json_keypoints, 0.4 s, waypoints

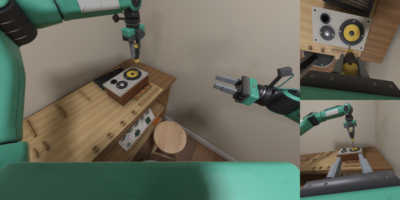R 448 -283 268, 50 87 0, 87 -50 0, 48. L 677 73 279, -1 0 -100, 80 -60 0, 33. Base. Head 0 50. Camera 131 -2 538, 63 0 -77, 0 -100 0
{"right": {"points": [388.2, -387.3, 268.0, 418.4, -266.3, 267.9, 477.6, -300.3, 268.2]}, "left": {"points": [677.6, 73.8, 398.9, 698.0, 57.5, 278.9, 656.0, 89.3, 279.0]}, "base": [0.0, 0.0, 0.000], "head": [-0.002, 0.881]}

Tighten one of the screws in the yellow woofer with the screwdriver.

{"right": {"points": [388.5, -387.1, 268.2, 418.6, -266.0, 268.2, 477.8, -300.0, 267.8]}, "left": {"points": [677.6, 71.3, 396.9, 685.5, 66.2, 276.9, 668.5, 76.7, 277.0]}, "head": [0.012, 0.876]}
